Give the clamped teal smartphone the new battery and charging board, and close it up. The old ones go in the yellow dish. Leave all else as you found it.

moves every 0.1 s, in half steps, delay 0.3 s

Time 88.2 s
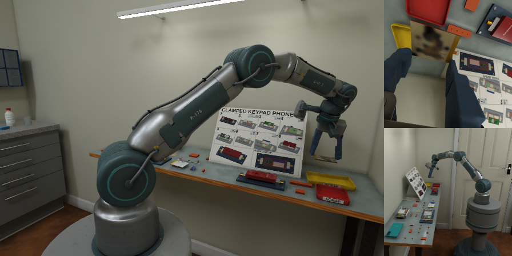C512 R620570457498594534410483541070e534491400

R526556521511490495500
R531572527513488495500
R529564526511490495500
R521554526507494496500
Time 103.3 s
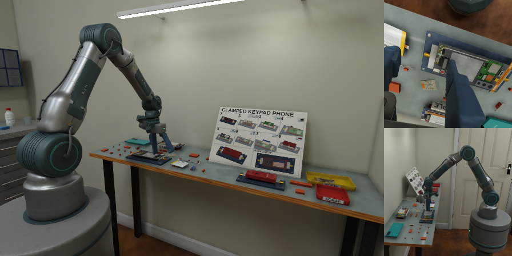C512 R453593517506600497411506544085e419467451

R506502492
R510498491
R512500491500500498500
R512500491496500493500
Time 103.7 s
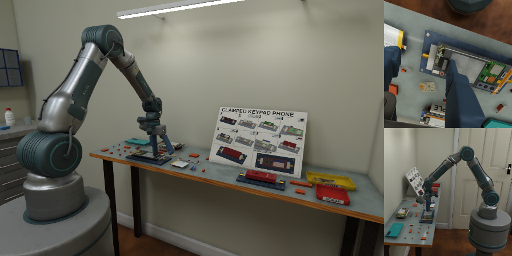C512 R453595517505600498411505544085e420468453

R511500493493500487500
R511500493492500483500
R511500493492500483500
R511500493492500483500
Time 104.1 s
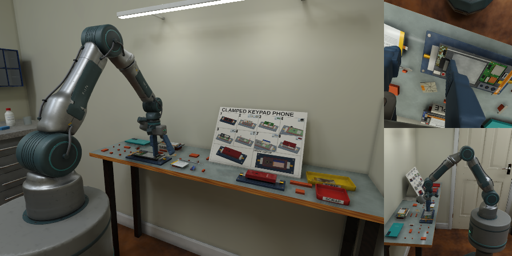C512 R454595516506600497411506545085e420467452

R511502493492500483500
R511502493492498483500
R513502493492498483500
R513502493492500483500
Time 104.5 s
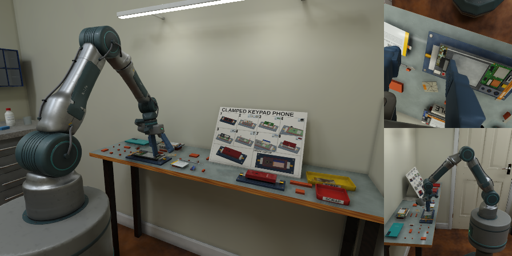C512 R454595516516598492412518544085e417468455

R511502493492500483500
R507500496
R505500497
R500498498
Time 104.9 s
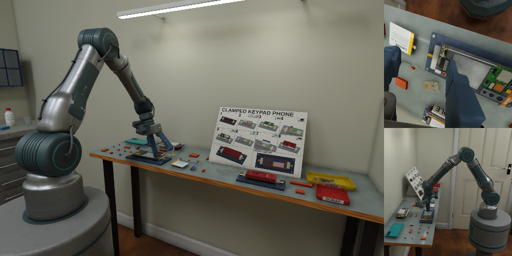C512 R454595516526596487415529543085e415469457

R498498499
R498496499
R498496499
hold
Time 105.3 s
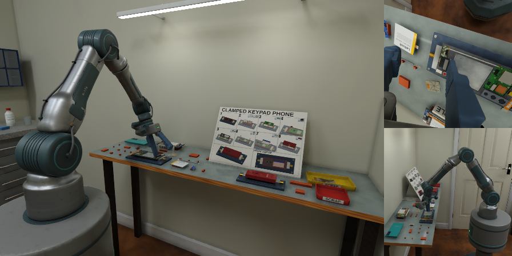C512 R455595516530594485416534542085e414470458

hold
hold
hold
R496496501500500502500
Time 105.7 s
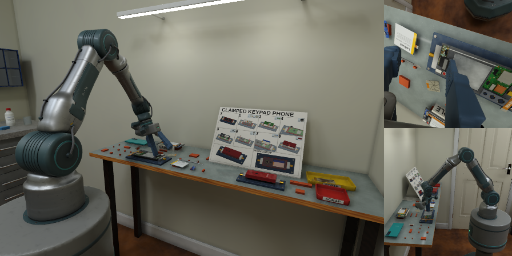C512 R454595516530594484416534542085e413470458

R492494502503500505500
R494494501508500517500
R498492499513500528500
R501492496516500533500
R499490496516500531500
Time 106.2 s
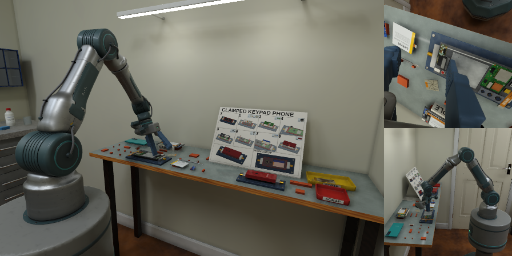C512 R453594517528595486415531542085e413469458

R500492498511500520500
R500496500
hold
hold
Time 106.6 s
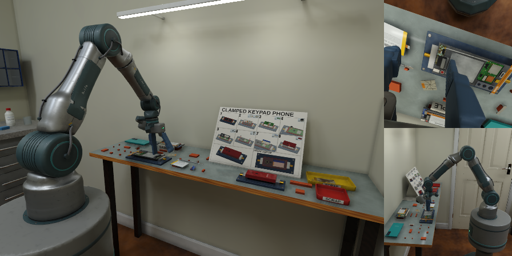C512 R453593517506600497411507544085e418467452

R500496502504532501465
R501494506511562503500
R504492509514574505500
R504490509514574505500
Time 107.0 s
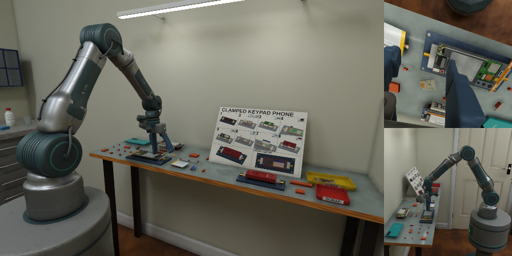C512 R453593517505600498411505546085e419467451

R504490509514574505500
R504492507514574505500
R506492507511574503500
R506492509511574503500
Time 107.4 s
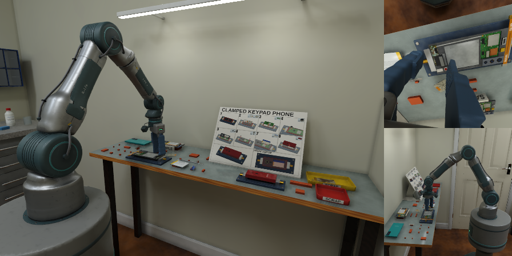C512 R454592519502600505448496586050e420466450

R504492509513574503500
R504494507514572505500
R504500507511562503500
R505506505509548502500
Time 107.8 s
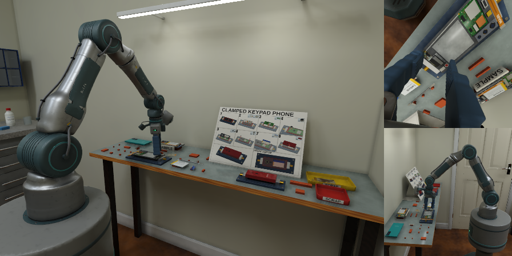C512 R456590521503599512501487599050e420465448

R502506501504526501500
hold
hold
hold
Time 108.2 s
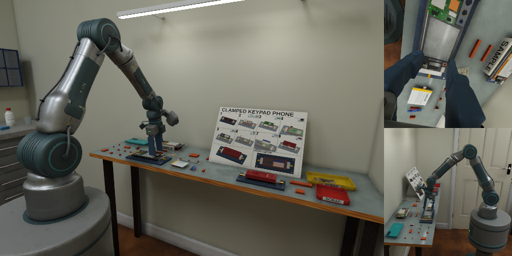C512 R457591523507598518542481589050e419464447

R494504493501500498484
R491510488501498498500
R493512489
R499510494
R499508494
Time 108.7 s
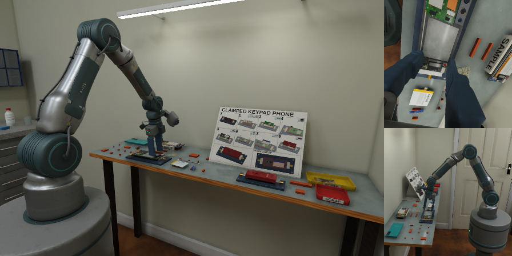C512 R457591523507598518543481588050e419464447

R496502493
hold
hold
hold
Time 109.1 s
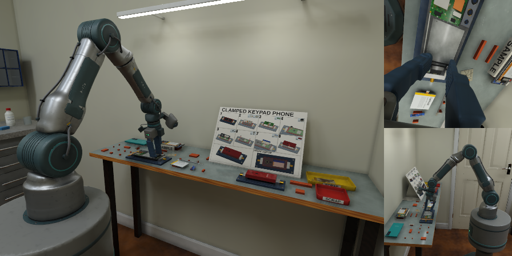C512 R456594521508598518542480589034e419464447

R500500498500500500496
hold
R500500498500500500492
hold
hold
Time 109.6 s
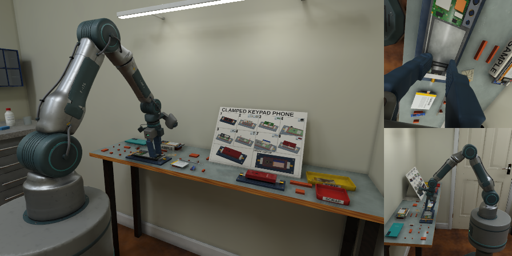C512 R455594520508598518542480589033e419464447

hold
hold
hold
R496500501502504500500
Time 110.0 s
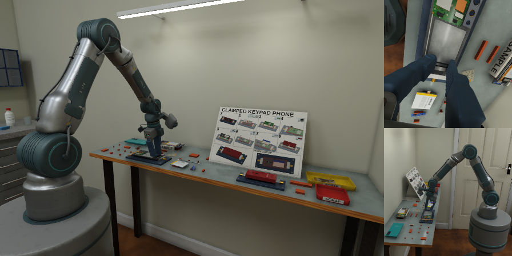C512 R455594520508598518542481589025e419464447

R494500501
R494500501502504500500
hold
hold
hold
